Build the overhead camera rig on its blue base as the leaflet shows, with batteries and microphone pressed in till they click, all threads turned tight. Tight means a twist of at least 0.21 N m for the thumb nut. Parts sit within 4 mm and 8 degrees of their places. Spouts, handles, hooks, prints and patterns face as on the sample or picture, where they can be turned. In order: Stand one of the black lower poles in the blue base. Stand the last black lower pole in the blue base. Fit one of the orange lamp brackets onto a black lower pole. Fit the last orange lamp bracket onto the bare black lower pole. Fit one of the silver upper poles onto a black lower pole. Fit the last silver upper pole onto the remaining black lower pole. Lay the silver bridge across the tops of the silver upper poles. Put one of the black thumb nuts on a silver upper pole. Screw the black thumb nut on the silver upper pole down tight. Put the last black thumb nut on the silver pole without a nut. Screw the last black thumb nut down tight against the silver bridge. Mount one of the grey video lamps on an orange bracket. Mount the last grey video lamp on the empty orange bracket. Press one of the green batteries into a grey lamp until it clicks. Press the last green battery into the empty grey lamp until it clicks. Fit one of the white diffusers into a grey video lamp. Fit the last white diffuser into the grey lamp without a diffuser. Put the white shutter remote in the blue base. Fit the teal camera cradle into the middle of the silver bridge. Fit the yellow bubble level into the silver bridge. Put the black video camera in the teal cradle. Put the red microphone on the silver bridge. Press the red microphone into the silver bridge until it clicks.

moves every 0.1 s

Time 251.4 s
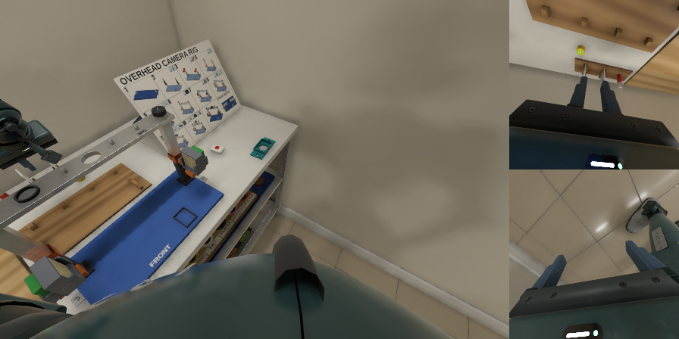C549 R588730243500600500415500448110e602601237 L357604344457587526445498416026e366540257 E509549

hold
E505500
E525500
E556500
E590500
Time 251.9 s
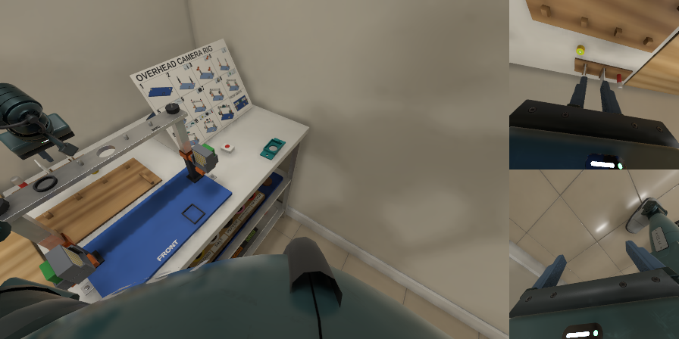C549 R589730234500600500410500456110e602601227 L368604357460587530438498422026e369540269 E514549

E616500
E630500
E628500
E611500
E580500
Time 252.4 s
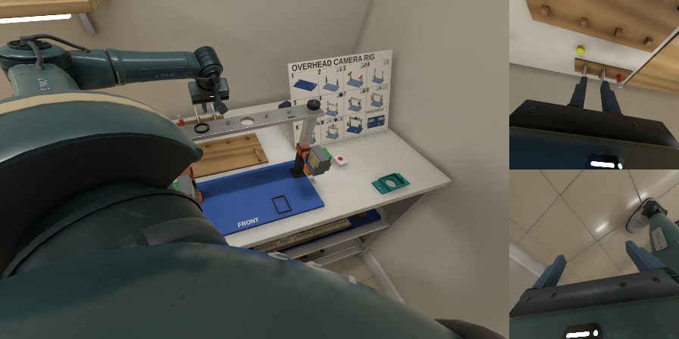C549 R573730178500600500402500520110e580601165 L472604409486587548403498476026e419540339 E551549

E545500
hold
hold
hold
hold
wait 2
